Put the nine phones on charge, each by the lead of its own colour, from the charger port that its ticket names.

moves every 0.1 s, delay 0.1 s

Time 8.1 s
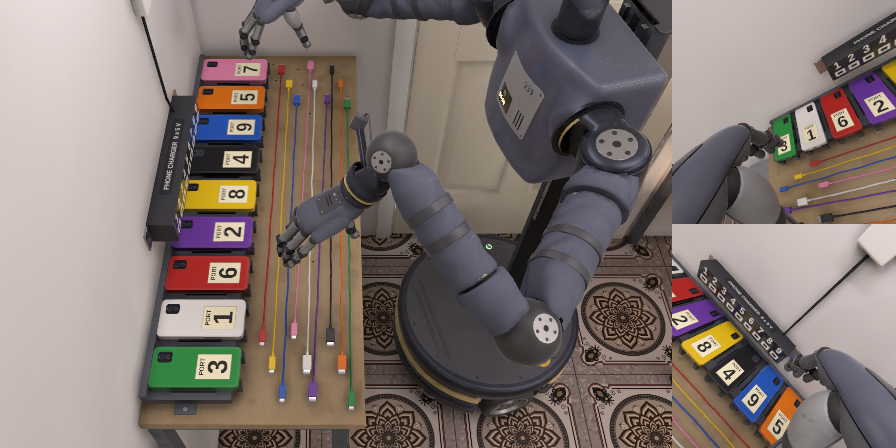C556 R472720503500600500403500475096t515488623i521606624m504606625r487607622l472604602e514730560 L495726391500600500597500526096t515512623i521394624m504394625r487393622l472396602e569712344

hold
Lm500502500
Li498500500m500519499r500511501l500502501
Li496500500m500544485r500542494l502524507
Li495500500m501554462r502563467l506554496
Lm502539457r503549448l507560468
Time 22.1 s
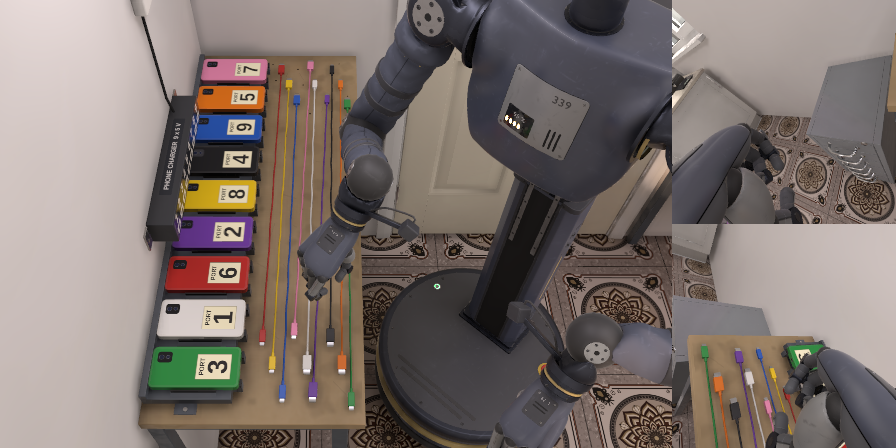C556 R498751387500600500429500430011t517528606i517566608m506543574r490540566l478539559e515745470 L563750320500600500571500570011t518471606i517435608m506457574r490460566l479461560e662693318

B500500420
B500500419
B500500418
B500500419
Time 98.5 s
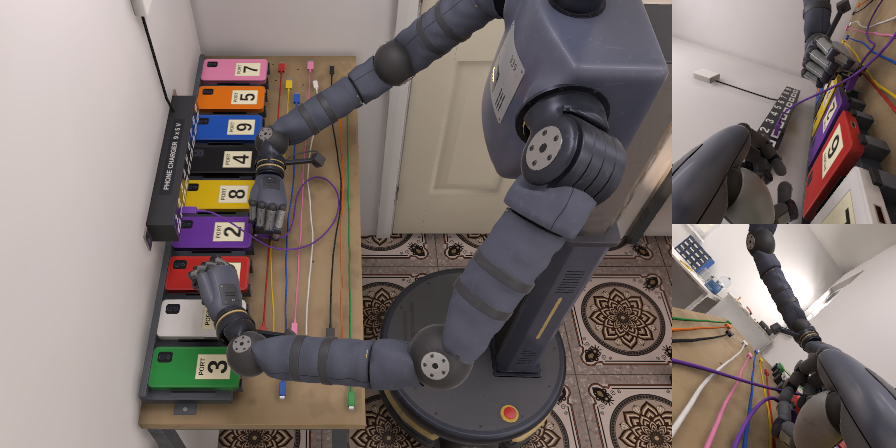C556 R469782428489570429515431429000t518540607i520551608m507544568r490542560l478540555e532733507 L440768396437564544496553415001t517465606i518442608m506457574r490460566l479461559e540726341

R499500500
R498500500
R496499500l501500501
R495499500
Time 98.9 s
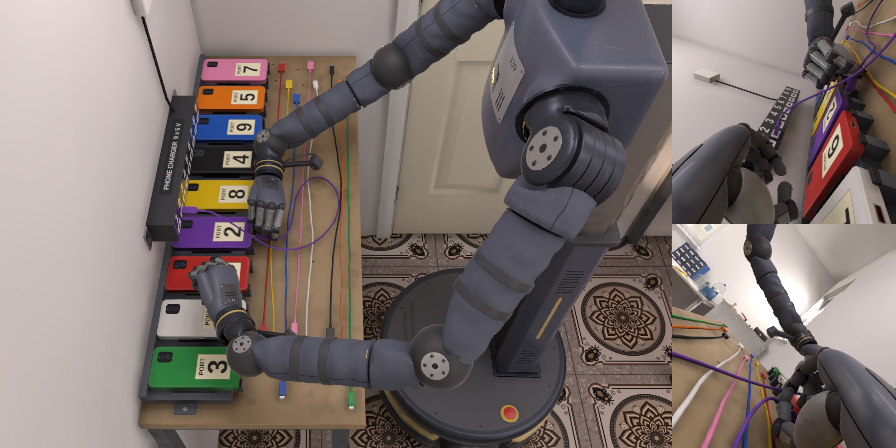C556 R468783428489567427516429432000t518540607i519551608m507544568r490542561l478540555e531733505 L440768396437564544496553415001t517465606i518442608m506457574r490460566l479461559e540726341

R495500500
R495500501
hold
Rm500500501
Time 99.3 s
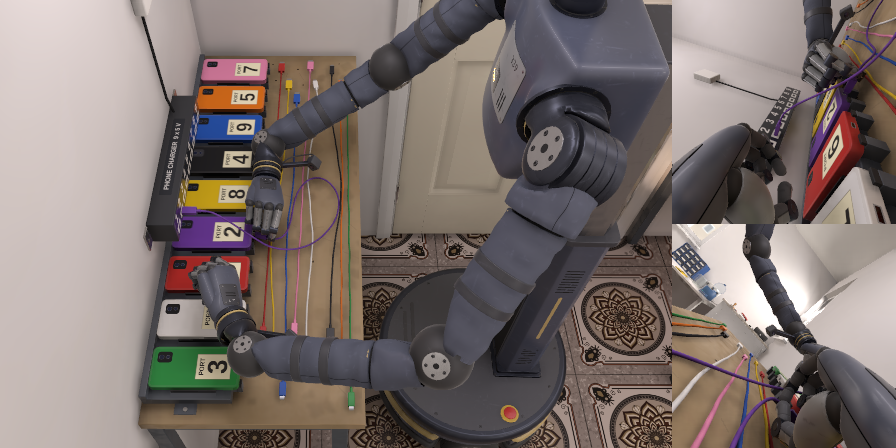C556 R467782428489567427516429432000t518540607i519551608m507544568r490542561l479540556e530731503 L440768396437564544496553415001t517465606i518442608m506457574r490460566l479461559e540726341

hold
hold
Rt500508496i501493496
Rt501515490i503487491m500500499l500500499
Rt503521484i505481485m500500497r500500498l500500498
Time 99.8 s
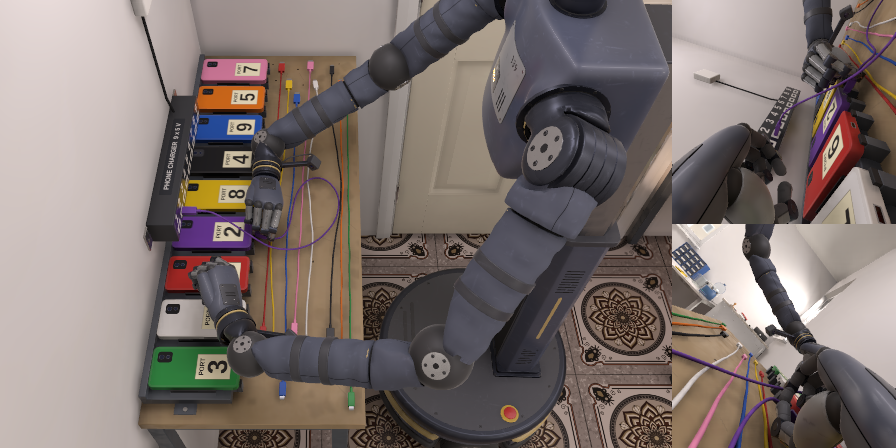C556 R467782428489567427516429432000t518540607i519551608m507544569r490542561l479540556e530731503 L440768396437564544496553415001t517465606i518442608m506457574r490460566l479461559e540726341

Rt503522484r500500497
R499499501t503521485m500500497l500501498
R502499501501500500500m500500497r500501497l500501498
R504499502504500499500l500501498
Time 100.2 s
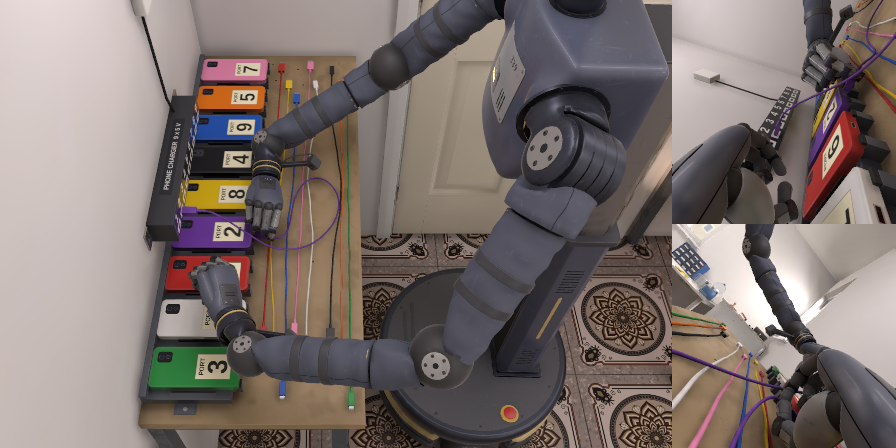C556 R467782428489567427516429432000t518542606i519551608m507544566r490542559l478541553e530732503 L440768396437564544496553415001t517465606i518442608m506457574r490460566l479461559e540726341

R505498503508500499500m500501498
R505497503513501499500t502517488i504484488r500501499l500501499e503497526
R505497504516501499500t502513491i503488492m500501498r500501498l500501498
R504496504517501499500t501510494i502491494l500500499
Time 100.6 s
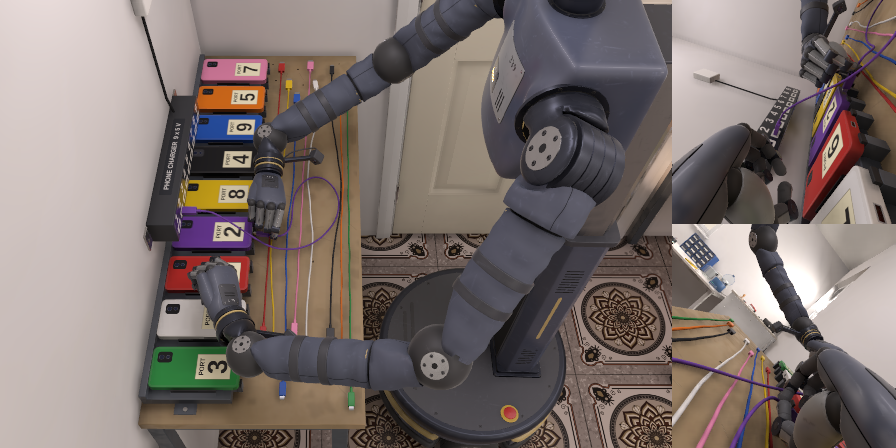C556 R469782429489576436514437423000t518541607i519551608m507545563r490543556l478542551e532732511 L440768396437564544496553415001t517465606i518442608m506457574r490460566l479461559e540726341

R503496504518501498500
R504496504518501498500r499500500
R504496504517501499500t501512493i502490493m500500501
R503496504517501499500t501511493i502491494
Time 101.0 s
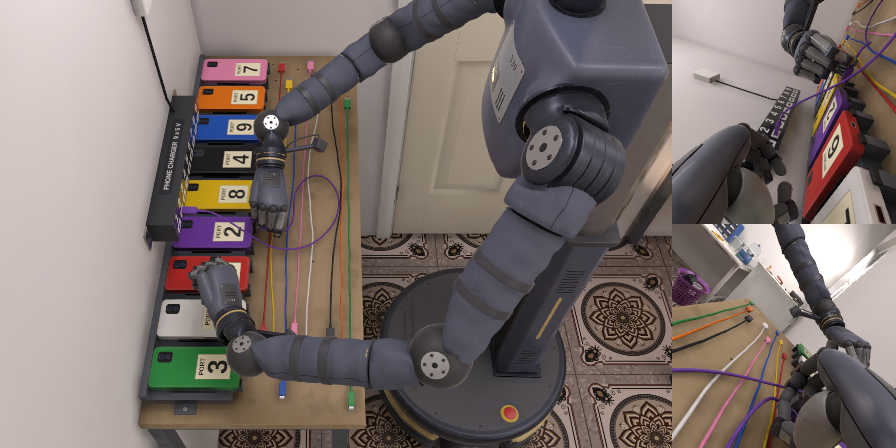C556 R471781432490591459512460409000t518541607i519551608m507545562r490543555l478542550e529726520 L440768396437564544496553415001t517465606i518442608m506457574r490460566l479461559e540726341

R503496504517501498500
R503497503517501498500t501512493i502490493
R503498503517501498500t501511494i502490494e482478498
R503498503514500498500
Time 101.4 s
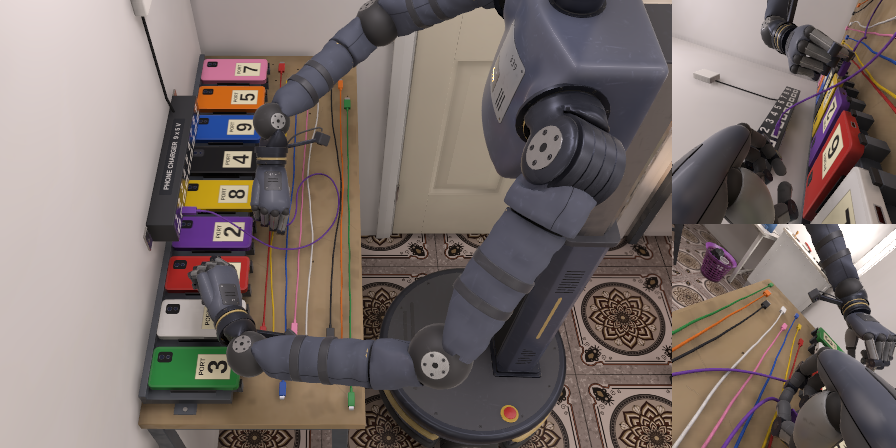C556 R472780435492598484510484402000t518541607i519551608m507545562r489543555l478542550e522718523 L440768396437564544496553415001t517465606i518442608m506457574r490460566l479461559e540726341

R502498502510500499500t501511493
R501499501505501500500
hold
hold
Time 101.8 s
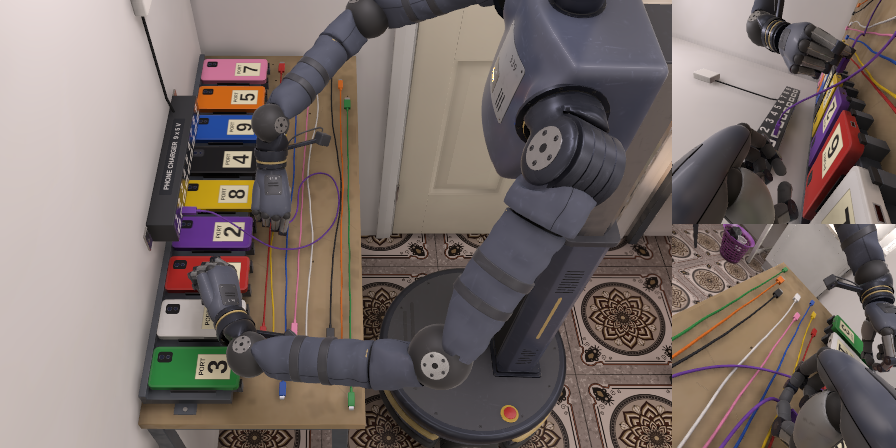C556 R473780436493600499509500400000t518541607i519551608m507545562r489543555l478542550e517713521 L440769396437564544496553415001t517465606i518442608m506457574r490460566l479461559e540726341

hold
hold
hold
hold
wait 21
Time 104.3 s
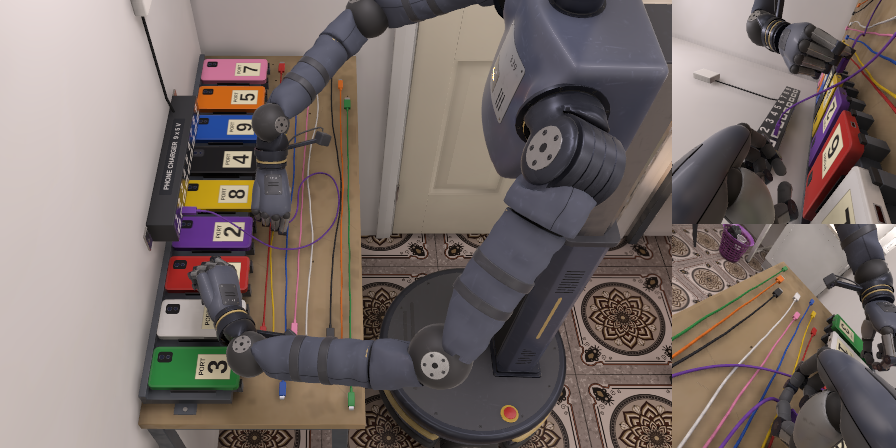C556 R473780436493600499509500400000t518541607i519551608m507545562r489543555l478542550e518713521 L440768396437564544496553415001t517465606i518442608m506457574r490460566l479461559e540726341

hold
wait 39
R501499501501499500500
R501499508501497500500
R500498518501494500500
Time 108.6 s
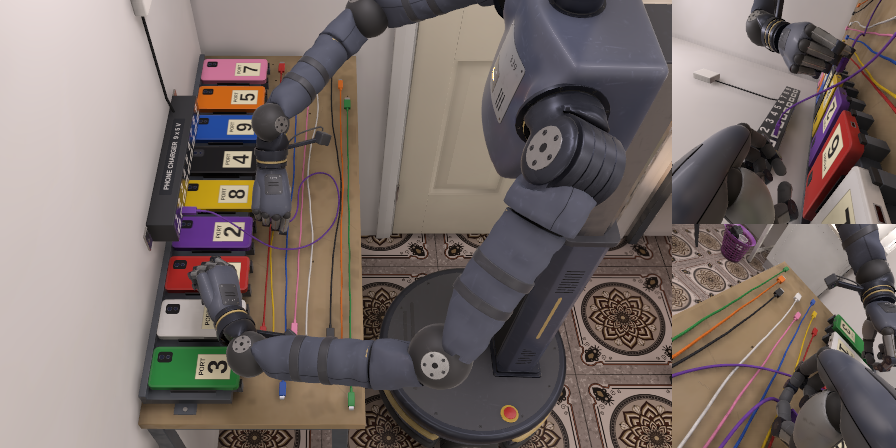C556 R473779437493600500510501401000t518541607i519551608m507545562r489543555l478542550e517713521 L440768396437564544496553415001t517465606i518442608m506457574r490460566l479461559e540726341

R500497531502489500500
R501496541503485500500
R501496546504483500500
R501496546504482500500t501513492i502488492r500500501l501500501
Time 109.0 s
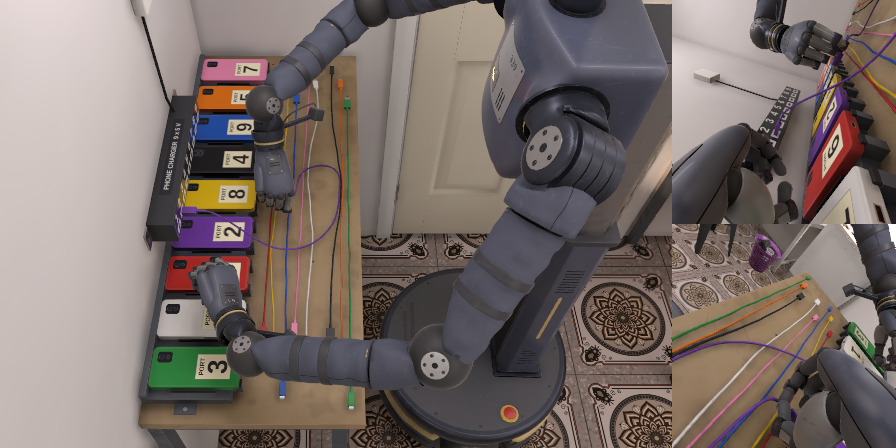C556 R473778452493600502528504404000t518541607i519551608m507545562r489543555l478542550e519711527 L440768396437564544496553415001t517465606i518442608m506457574r490460566l479461559e540726341

R499496545504483501500t502515490i503487490e501487517
R498497544505483502500t502517488i503485488
R497498543505483502500t501513492i502488492r500500499l500500499
R495499541504483503500t501512493i502489493
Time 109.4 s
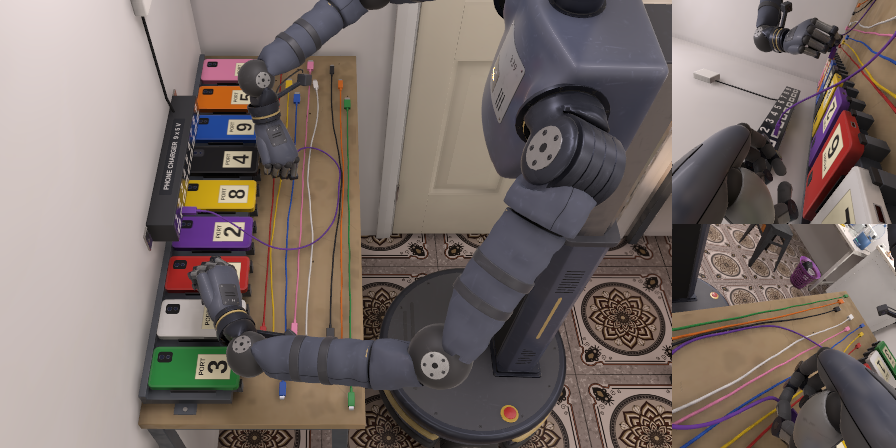C556 R473777472489599506552511415000t518541607i519551608m507545562r490543556l478542551e520706535 L440768396437564544496553415001t517465606i518442608m506457574r490460566l479461559e540726341

R494500541504483503500t501511493i502490493
R494500541505483503500i502490494l501500500
R494500540505484504500
R494500537504485504500e501490509
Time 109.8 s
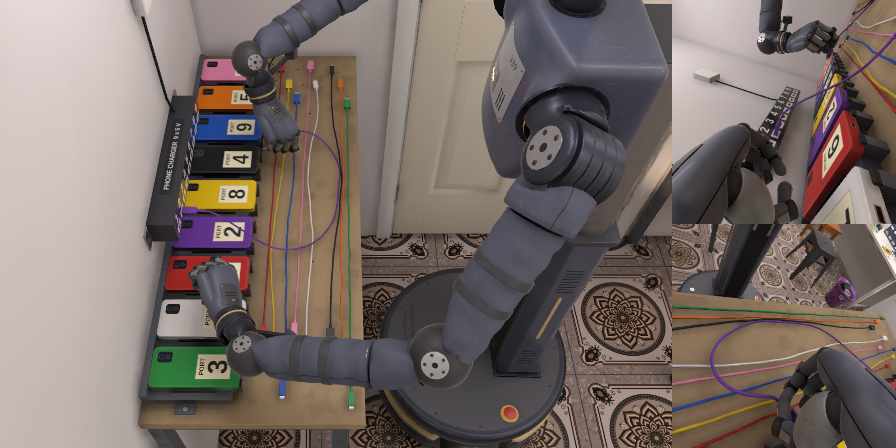C556 R470776490482598509571519432000t518541607i519551608m507545562r490543555l478542550e521703540 L440768396437564544496553415001t517465606i518442608m506457574r490460566l479461559e540726341

R496500529503488503500
R497500517502493501500r500500501
R497500506502500500500
R495499497501506500500
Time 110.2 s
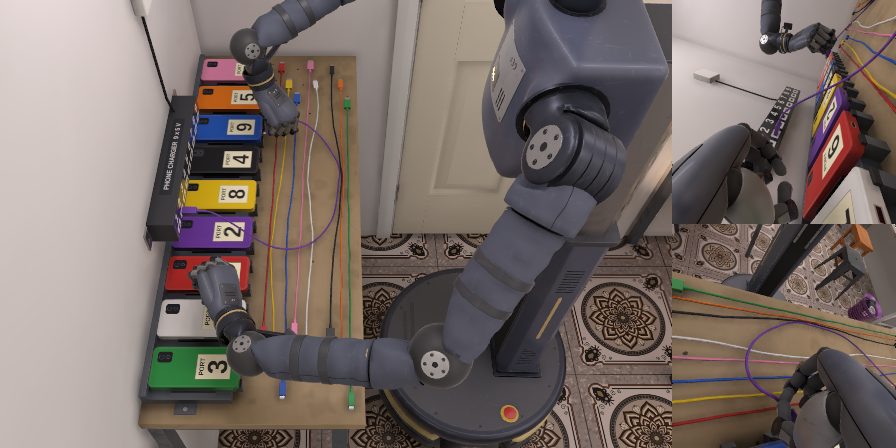C556 R468777501478597509579524444000t518541607i519551608m507545562r490543556l478542550e522700543 L440768396437564544496553415001t517465606i518442608m506457574r490460566l479461559e540726341

R491499491500511500500
R488498488499515499500
R487498486499517499500
R487498486500518499500
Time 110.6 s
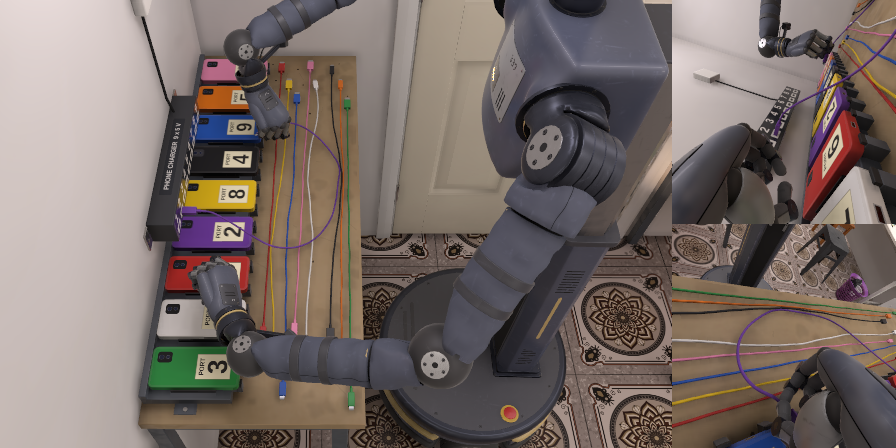C556 R464776497481597513568523430000t518541607i519551608m507545562r490543556l478542550e520700540 L440768396437564544496553415001t517465606i518442608m506457574r490460566l479461559e540726341

R487498486500518499500
R486498487500517499500
R486499487499517499500
R486499487499518499500
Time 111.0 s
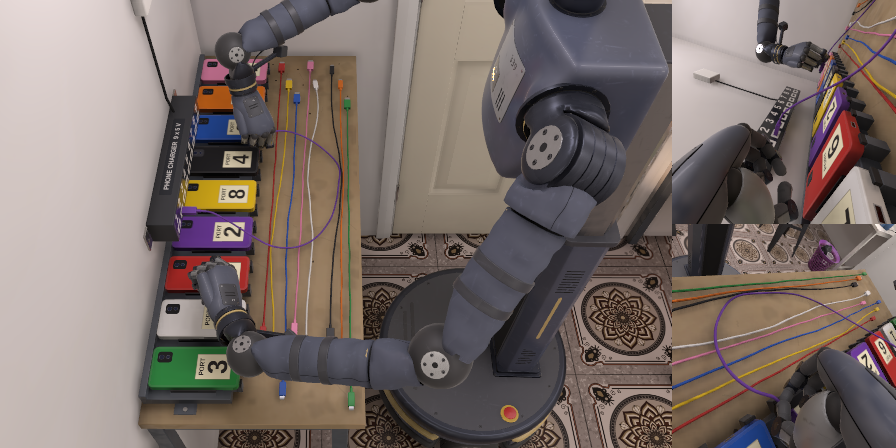C556 R458775491487598517548522415000t518541607i519551608m507545562r490543556l478542550e517701535 L440768396437564544496553415001t517465606i518442608m506457574r490460566l479461559e540726341

R485501487500517498500
R484504488500517497500e490499481
R483506489499516496500
R484507490499514495500
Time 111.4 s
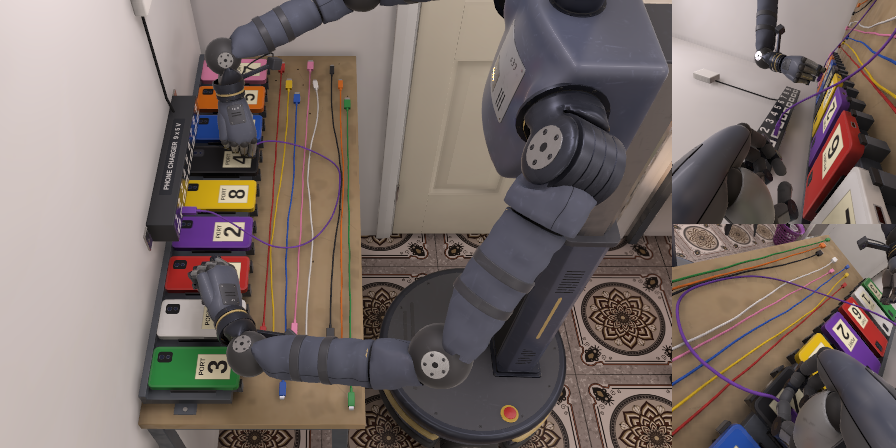C556 R452776486496598519524519405000t518541607i519551608m507545562r490543556l478542550e514702528 L440768396437564544496553415001t517465606i518442608m506457574r490460566l479461559e540726341

R487507492500511496500t501512493i502489493
R492507495500507498500t501511493i502490493
R496506499
R498504500l500500501
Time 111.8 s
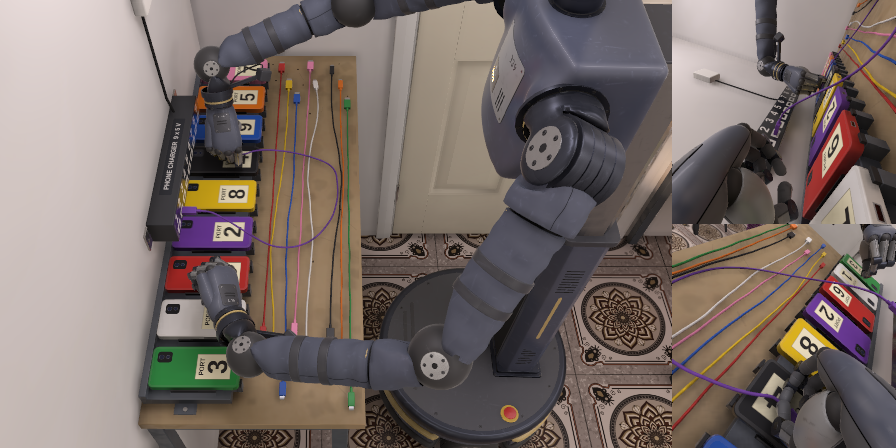C556 R447780483504598518511518402000t519541607i520551608m507545562r490543556l478542550e510702517 L440769396437564544496553415001t517465606i518442608m506457574r490460566l479461559e540726341

Rt500507495i501495496m499499503r500499502
Rt499499498i499503499m499498507r500499504l501498505
Rt499493500i498508500m500499506r500497507l501498507
Rt499492500i498509501m500499508r500498507l501498506
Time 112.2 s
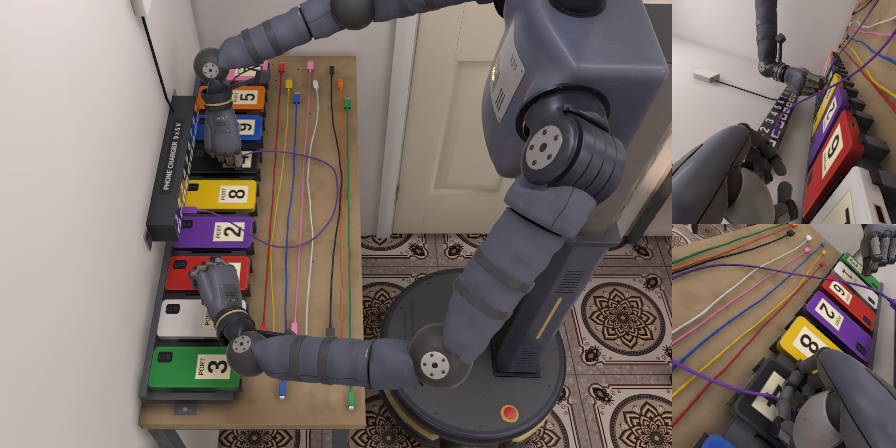C556 R447780483504598518511518402000t519540606i520553607m506543567r490542559l478540554e510703515 L440768396437564544496553415001t517465606i518442608m506457574r490460566l479461559e540726341

Rm500500502l500499504
Rm500500502l500500502
Rm500500502r500500502l500500501
Ri500499500m500500503
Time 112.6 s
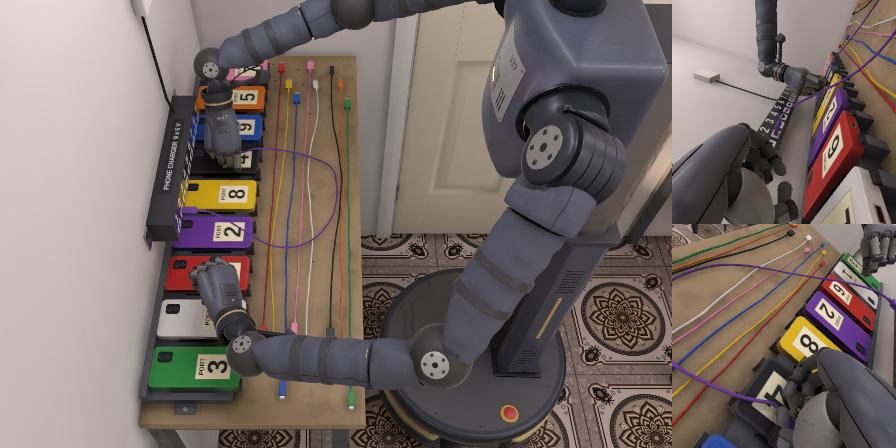C556 R447780483503598518511518402003t518533606i518560608m506543572r490540565l478539559e510703515 L440768396437564544496553415001t517465606i518442608m506457574r490460566l479461559e540726341

R500497500t500504498i501496498m500500501r500501500
R500494500t500508496i501492496m500500498r500500497l501500498
R499490501499502500500t501512494i502489494m500500497r500500497
R499487501497505501500t499498502i499503502m500500501r500500501l500500501
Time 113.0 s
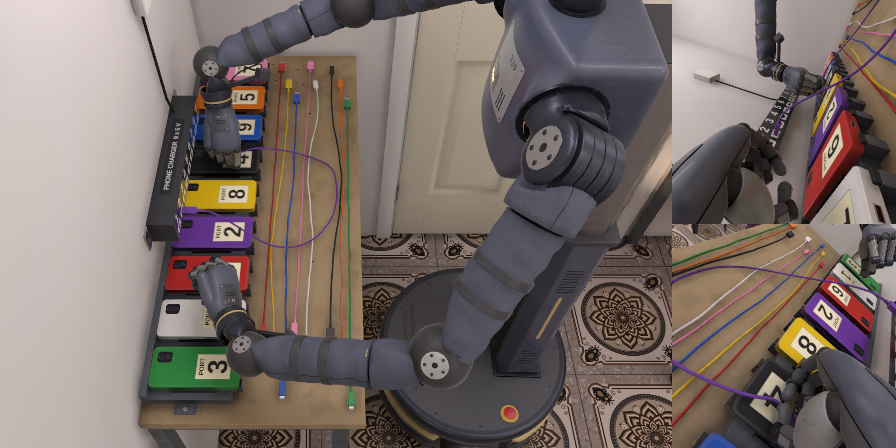C556 R446779483503598518511518402000t518539604i519554605m506543572r490540564l479539558e510702516 L440768396437564544496553415001t517465606i518442608m506457574r490460566l479461559e540726341

R498487502494508502500
R498489503492511502500t499493504i498507504
R497490503492513503500t500497501i500503501
R497490502492513503500i500501500
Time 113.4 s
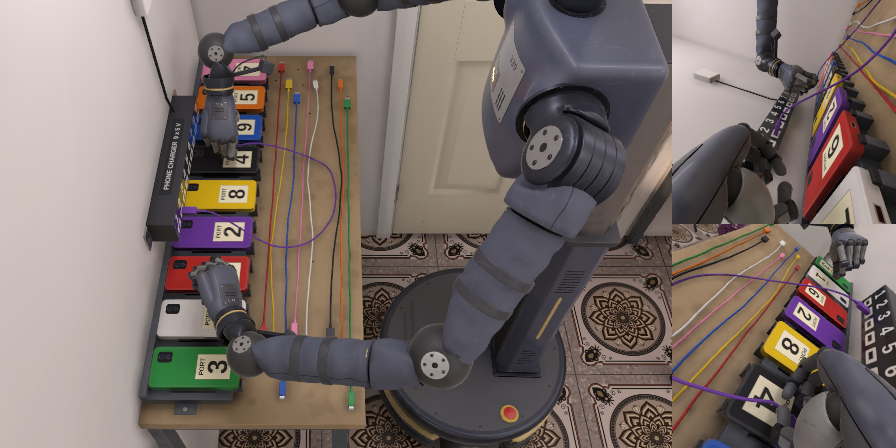C556 R445773483502600509497509400002t517535607i518559608m506543574r490540566l478539560e513702524 L440768396437564544496553415001t517465606i518442608m506457574r490460566l479461559e540726341

R498493501493510502500t500501500i500499500
R498496501496507501500i500499500
hold
hold
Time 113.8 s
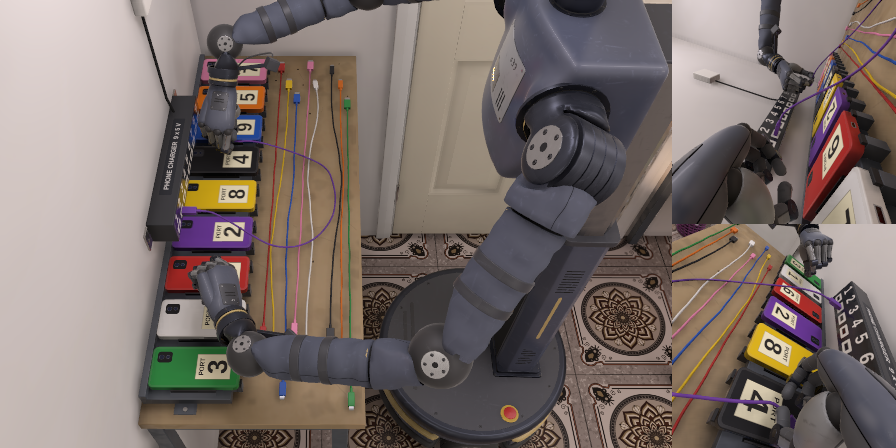C556 R444771484500600501483501401001t517535607i518559608m506543574r490540566l478539560e517704532 L440768396437564544496553415001t517465606i518442608m506457574r490460566l479461559e540726341

hold
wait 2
R502503498499498499500
R504508494499495499500
R505514490499493498500
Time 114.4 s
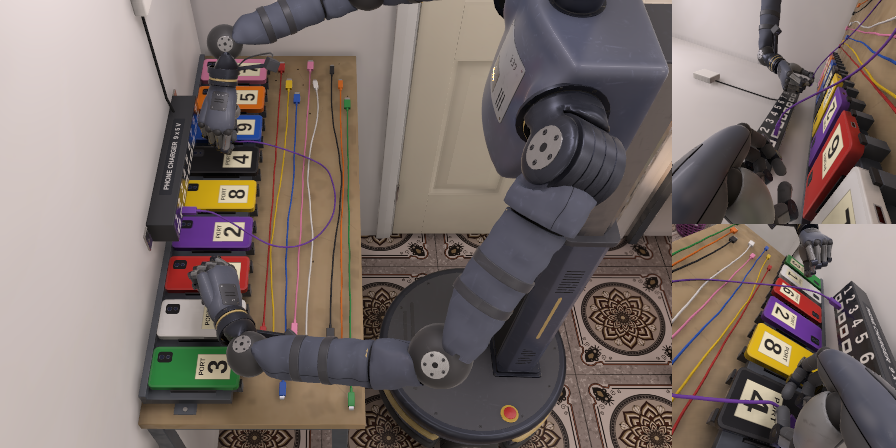C556 R445771483501600500484500401001t517535607i518559608m506543574r490540566l478539560e517704531 L440768396437564544496553415001t517465606i518442608m506457574r490460566l479461559e540726341

R506516489500492497500
R505515491500493497500
R504512495500495498500
R502509498
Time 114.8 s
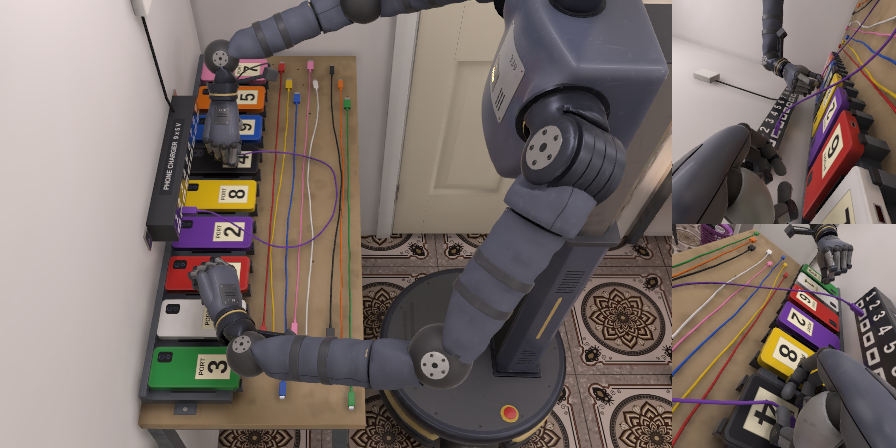C556 R447778479505600499495500400001t517535607i518559608m506543574r490540566l478539560e514706523 L440769396437564544496553415001t517465606i518442608m506457574r490460566l479461559e540726341

R501507500
R500505500
R500504500t500495500i499504500
Rt500489501i499508499
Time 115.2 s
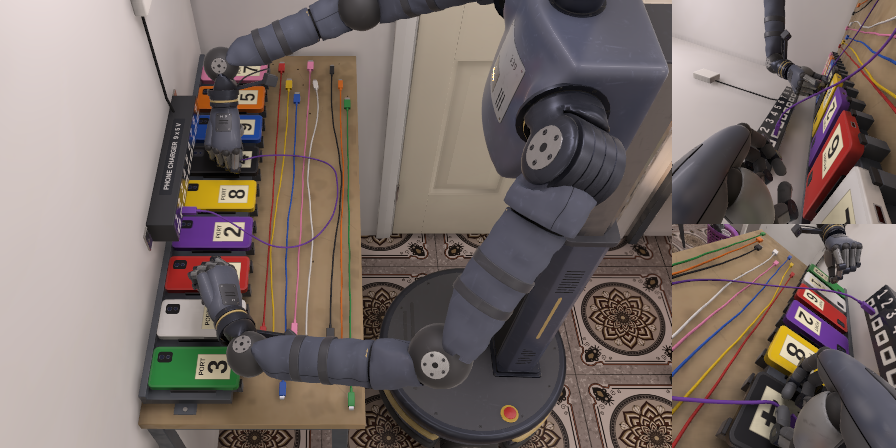C556 R448781478505600500497500400000t517536606i518559608m506543574r490540566l478539560e514707520 L440768396437564544496553415001t517465606i518442608m506457574r490460566l479461559e540726341

R500502500t500488502
Rt500490501i499506500
Rt500494500i500501500
hold
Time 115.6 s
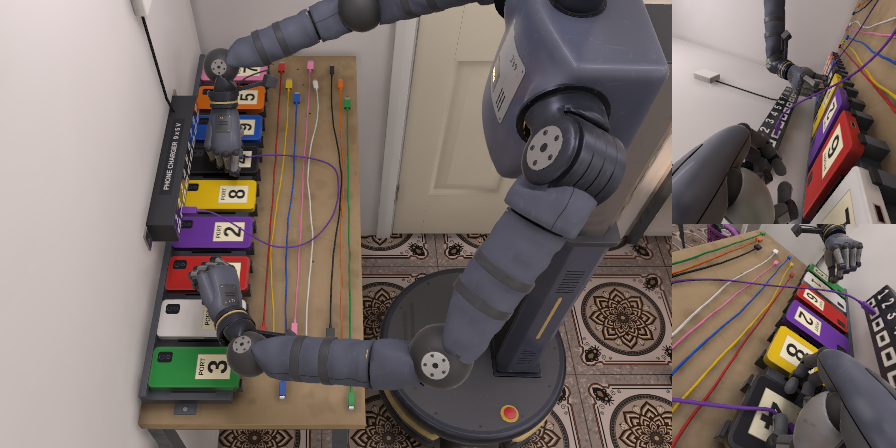C556 R447781478505600499497500400014t517526606i517567607m506543574r490540566l478539560e514707519 L440768396437564544496553415001t517465606i518442608m506457574r490460566l479461559e540726341

Rt500503499i501495499m500500499r500500499l500500499
R501501503t501514496i502488495m500500497r500500497l501500497
R502501503t501521493i503483491
R503500503t500498501i499505502m500500502r500500501l500500501
